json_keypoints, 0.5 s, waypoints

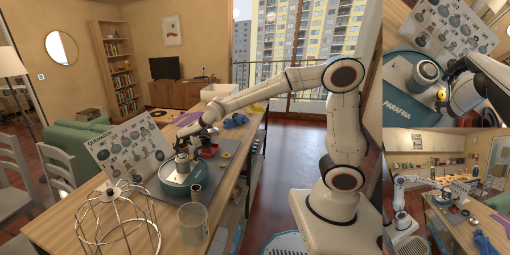R 656 -129 921, 6 -6 -100, 97 -24 8, 62, tips 21 25 177, 34 108 179, 9 108 178, -14 58 92, -30 55 83. Camera 455 656 1426, 20 -89 -40, -98 -18 -8
{"arm": {"points": [648.6, -122.4, 1040.8, 616.8, -119.5, 918.1, 695.8, -139.0, 924.3], "thumb": [21.5, 25.3, 176.8], "index": [33.6, 108.1, 178.5], "middle": [9.4, 108.3, 177.9], "ring": [-14.0, 57.9, 91.7], "little": [-30.1, 55.5, 83.1]}}

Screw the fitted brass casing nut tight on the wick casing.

{"arm": {"points": [650.0, -120.6, 1042.0, 620.4, -122.3, 918.8, 700.2, -137.9, 926.9], "thumb": [21.6, 25.3, 176.8], "index": [33.8, 107.6, 178.5], "middle": [9.4, 107.9, 177.8], "ring": [-14.0, 57.2, 93.7], "little": [-29.5, 55.7, 84.1]}}
